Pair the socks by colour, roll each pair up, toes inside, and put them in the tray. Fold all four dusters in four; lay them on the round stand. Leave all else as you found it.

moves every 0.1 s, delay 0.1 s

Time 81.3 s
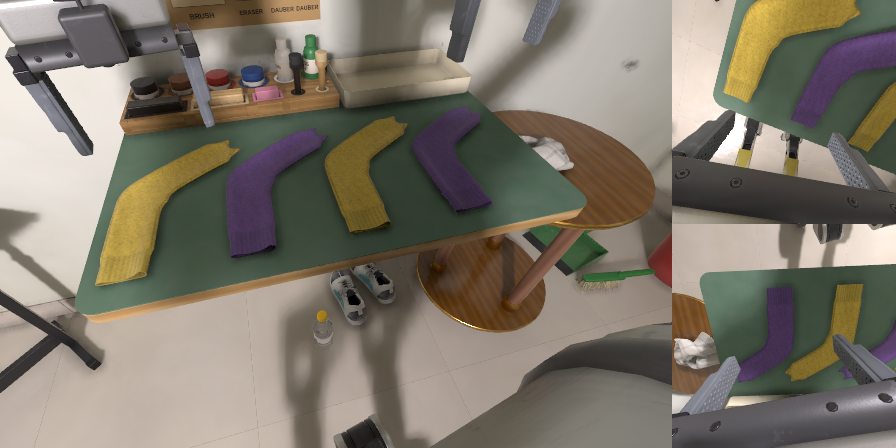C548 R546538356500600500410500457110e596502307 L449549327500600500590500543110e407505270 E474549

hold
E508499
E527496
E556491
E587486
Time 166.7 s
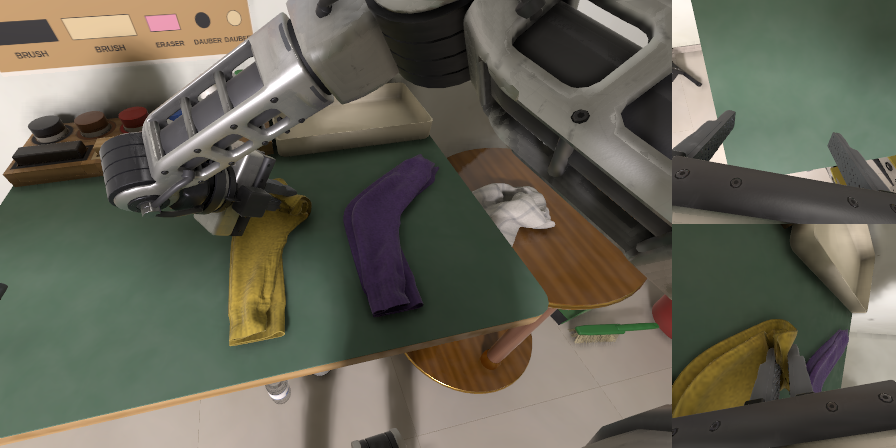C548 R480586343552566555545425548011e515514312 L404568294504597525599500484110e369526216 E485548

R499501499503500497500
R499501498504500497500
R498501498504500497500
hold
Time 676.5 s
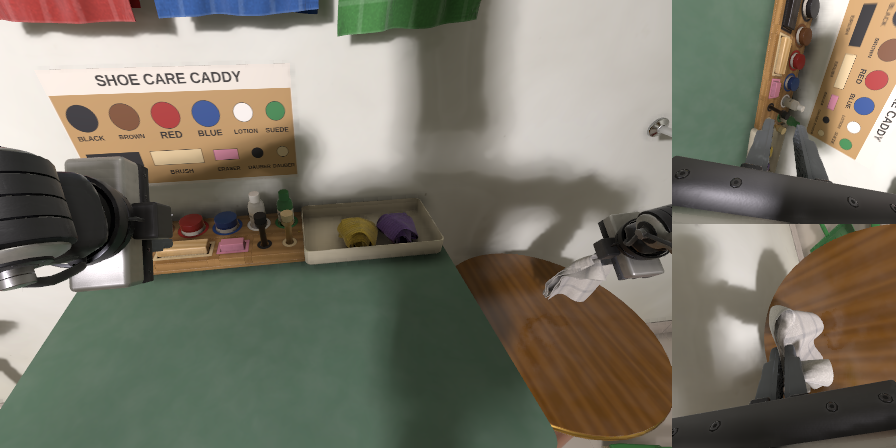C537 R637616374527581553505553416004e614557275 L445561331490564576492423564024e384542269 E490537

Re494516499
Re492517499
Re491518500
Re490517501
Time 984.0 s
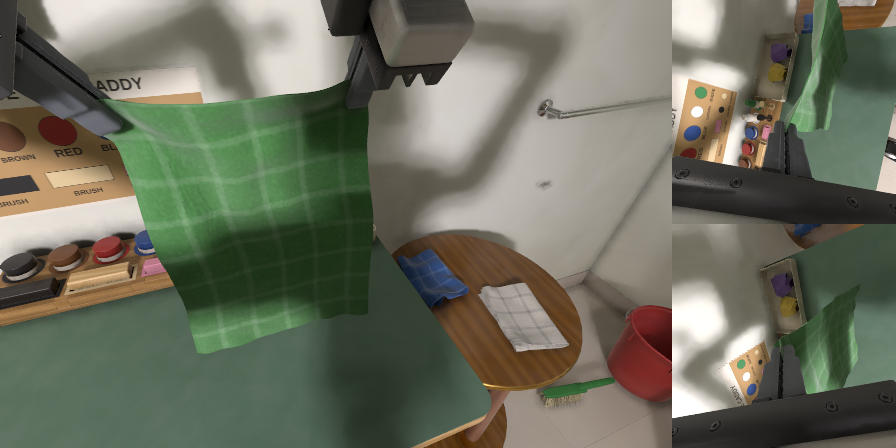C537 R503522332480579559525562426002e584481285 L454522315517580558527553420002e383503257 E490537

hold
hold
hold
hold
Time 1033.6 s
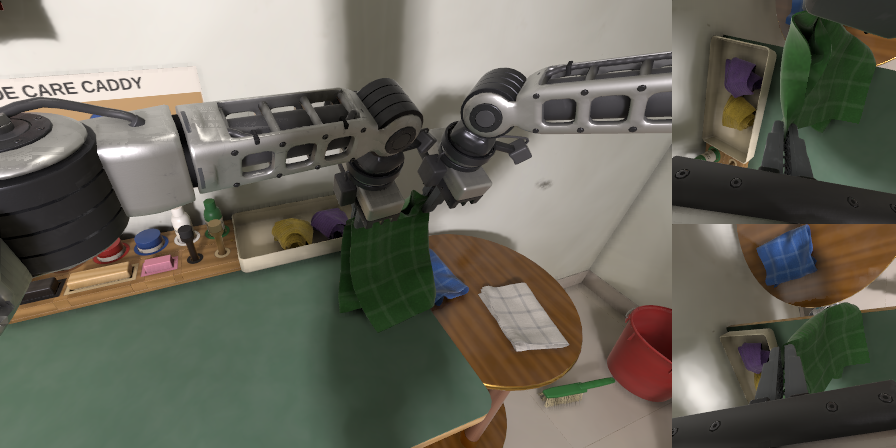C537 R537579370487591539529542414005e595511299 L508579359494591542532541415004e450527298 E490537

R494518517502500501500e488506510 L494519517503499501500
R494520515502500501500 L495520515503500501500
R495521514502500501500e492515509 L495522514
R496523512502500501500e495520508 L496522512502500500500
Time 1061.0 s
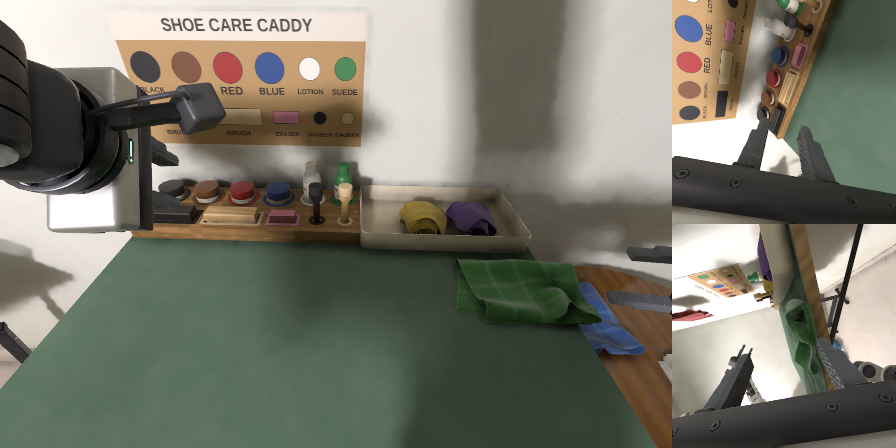C537 R602586334406514530513599496076e623539265 L454543328494564576505577436034e388505266 E490537

R500517500e500518501 L500517500e500517499
R500516500e500518499 L500516500e501517499
R500512500e501517496 L500512500e501516498
R500506500
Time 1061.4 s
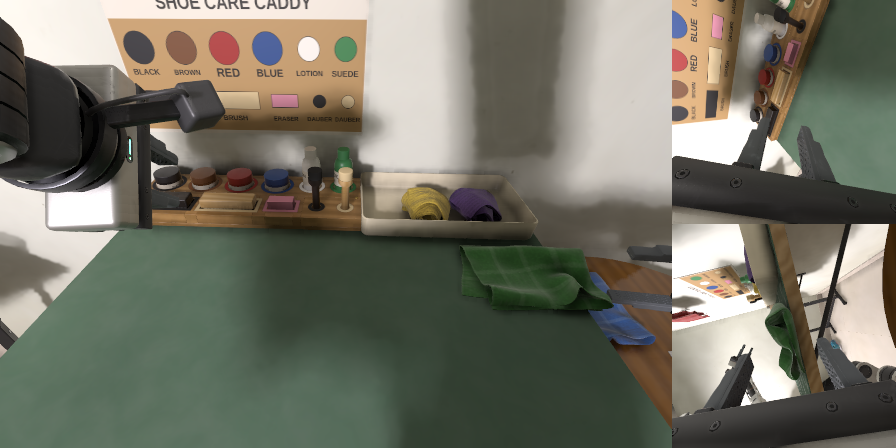C537 R602585334405514529513599496076e623540264 L454542328494564576505576436034e388505266 E490537

R500501500
hold
hold
hold
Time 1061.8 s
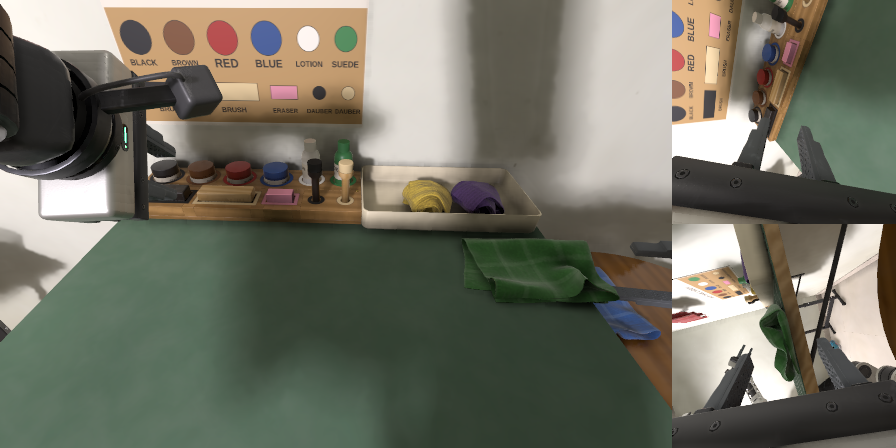C537 R602584334406514530513599496076e623538264 L454540328494564576505577436034e388504266 E490537

E499499
E484499
E455497
E422496
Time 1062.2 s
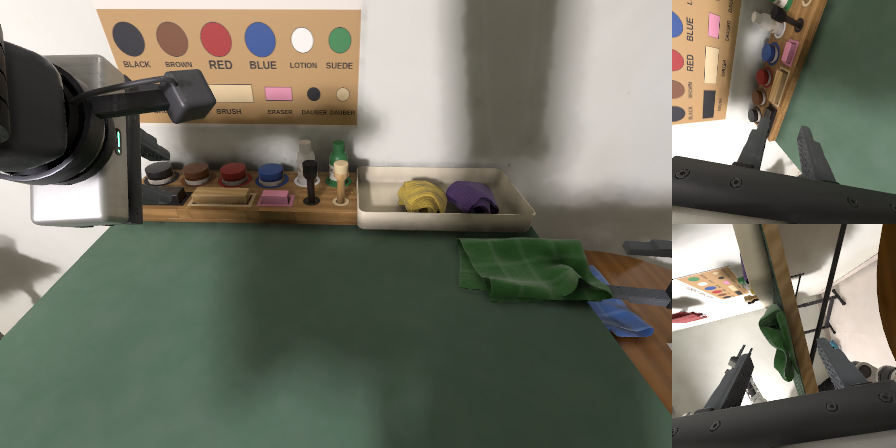C537 R598584337405514526514599496076e622539268 L451541327492564576507577436034e387504262 E488537

E399494
E392494
E406494
E437496
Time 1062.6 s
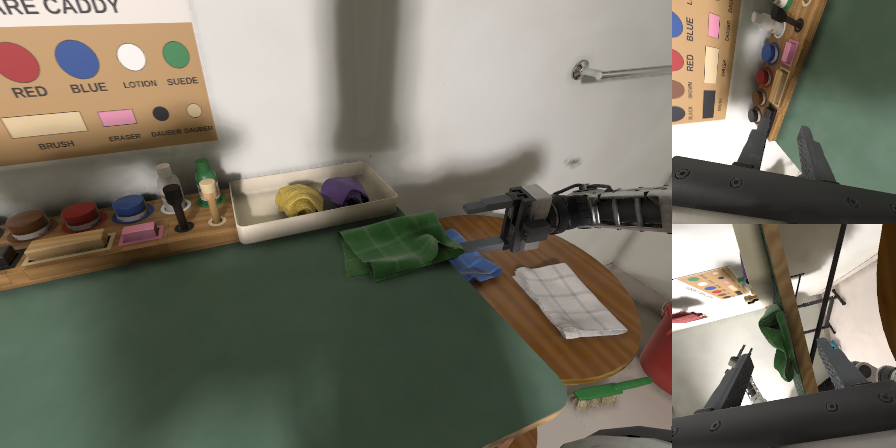C535 R547584368402514486514599502076e596539315 L416541300462564567532577444034e384504215 E464536

hold
hold
hold
hold
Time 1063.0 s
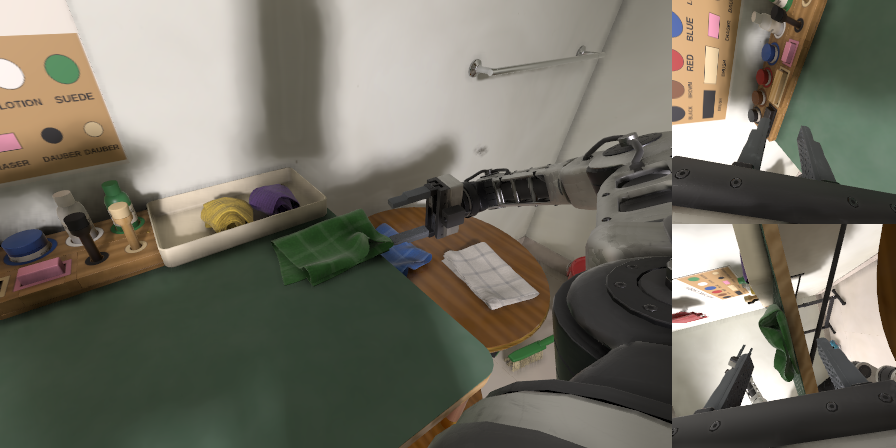C535 R524585374406514470513599504076e581539329 L406541286452564560541577450034e387505196 E455535

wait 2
R498500499
R495501498
R492501496
R490501495
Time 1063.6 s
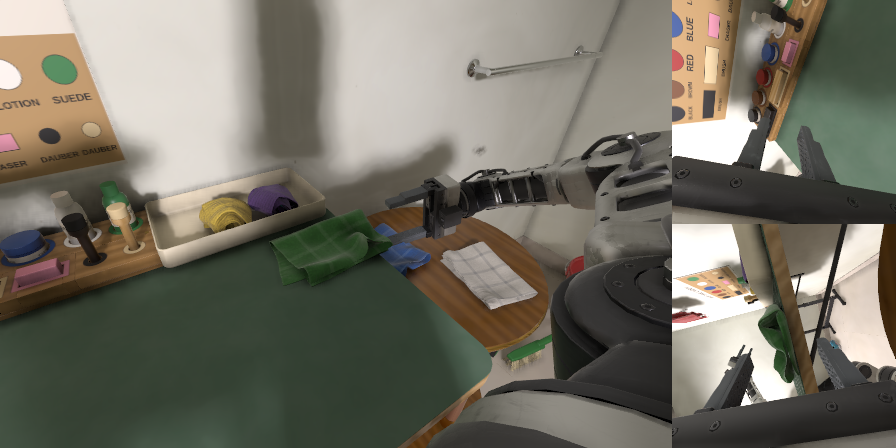C535 R522585374406514470513599504076e581539329 L406541285452564559541577450034e388505196 E455535

R488501495
R488502495
R488502495
R488503495
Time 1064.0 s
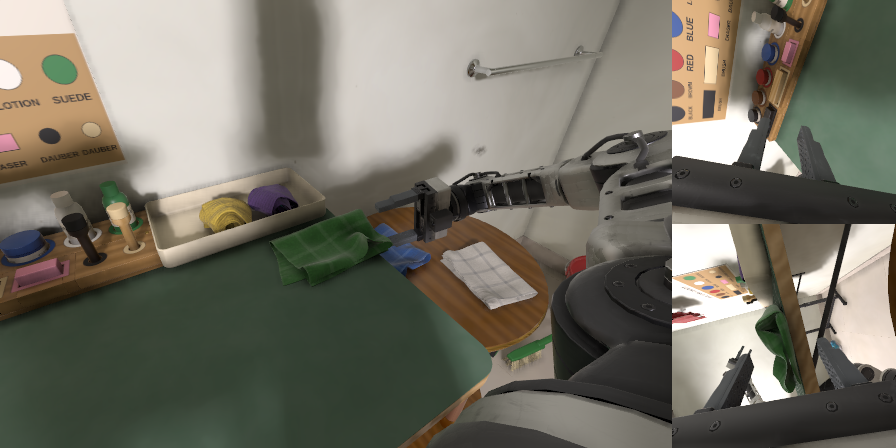C535 R518585372406514470513599504076e582539329 L406541285452564559541577450034e388505196 E455535

R488503496
R489503496
R491503497
R493502498
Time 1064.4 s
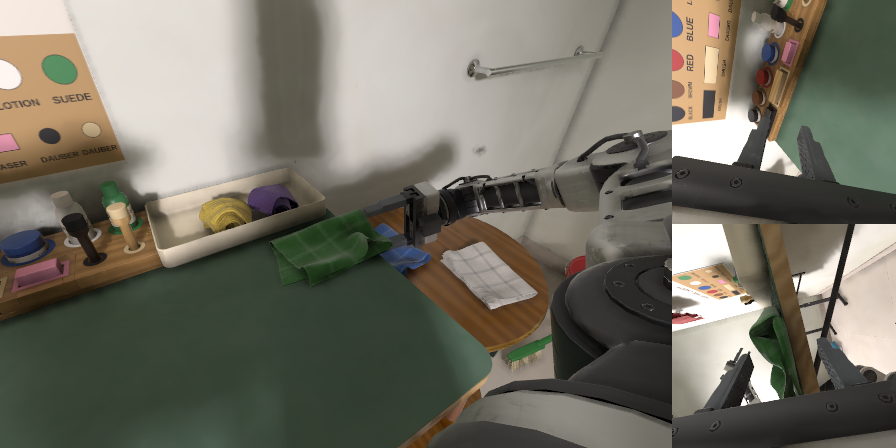C535 R512587370406514470513599504076e582539329 L406541285452564559541577450034e388505196 E455535

hold
R499501500
hold
R500500500
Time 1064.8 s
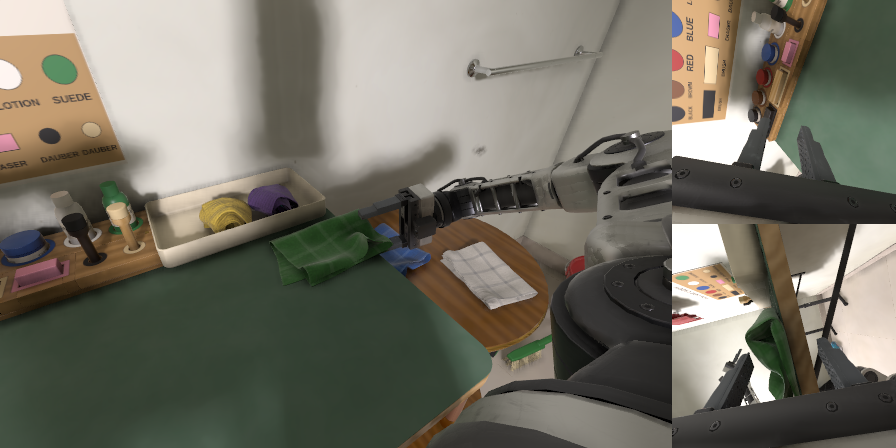C535 R511587370406514470513599504076e581539329 L406541285452564559541577450034e388505196 E455535

R500500500500500500493
hold
R500500500500500500493
hold
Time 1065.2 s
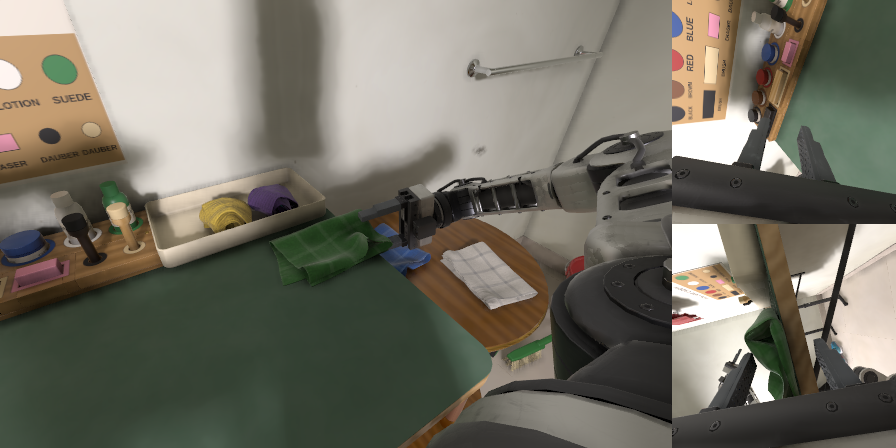C535 R511587370406514470513599504069e581539329 L406541285452564559541577450034e388505196 E455535

R500500500500500500493
hold
R500500500500500500493
hold
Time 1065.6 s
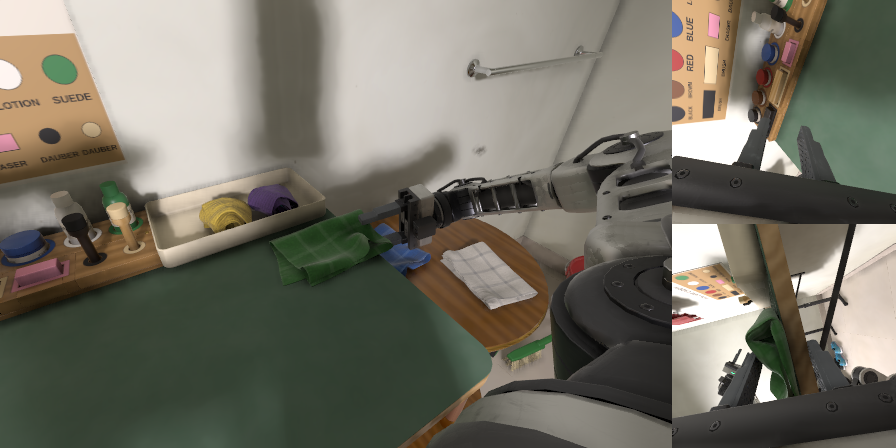C535 R511587370406514470513599504048e581539329 L406541285452564559541577450034e388505196 E455535

R500500500500500500493
hold
R500500500500500500493
hold
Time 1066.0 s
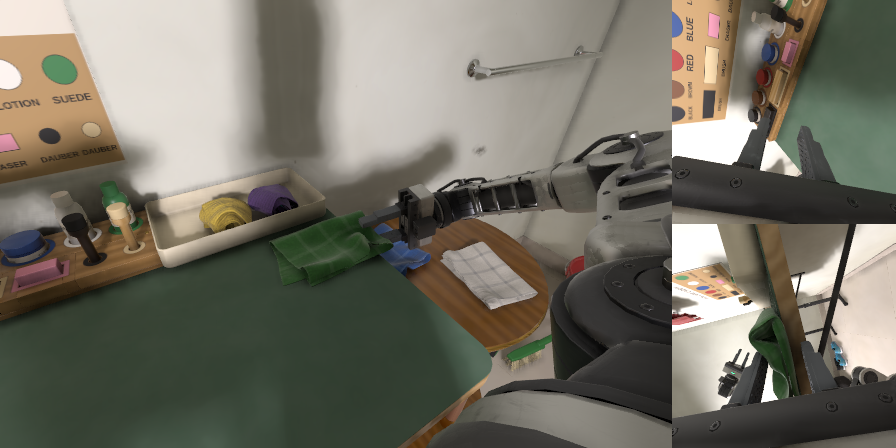C535 R511587370406514470513599504041e581539329 L406541285452564559541577450034e388505196 E455535

R500500500500500500493
hold
R500500500500500500493
hold
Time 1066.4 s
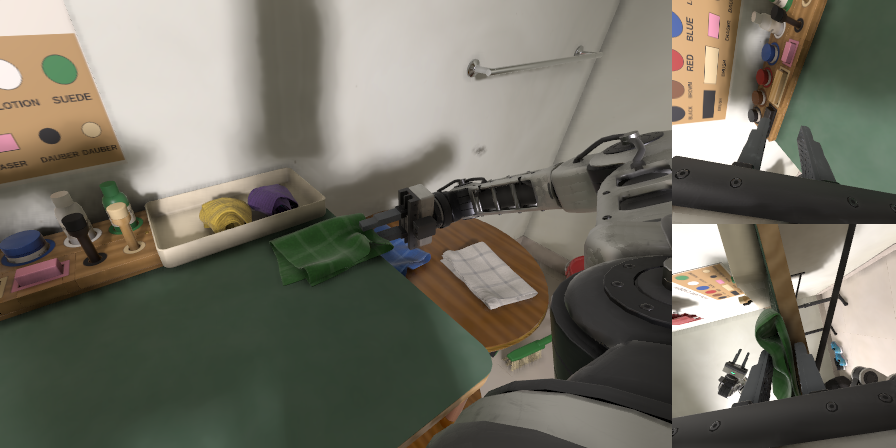C535 R511587369406514470513599504027e581539329 L406541285452564559541577450034e388505196 E455535

R500500500500500500493
hold
R500500500500500500495
hold
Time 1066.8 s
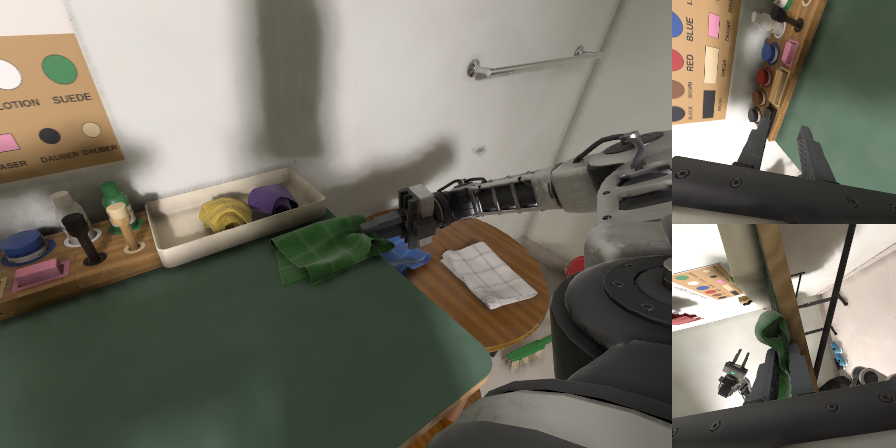C535 R511587369406514470513599504006e581539329 L406541285452564559541577450034e388505196 E455535

R500500500500500500497
hold
hold
hold
hold
R500500500500500500504
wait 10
R500497500501500499500
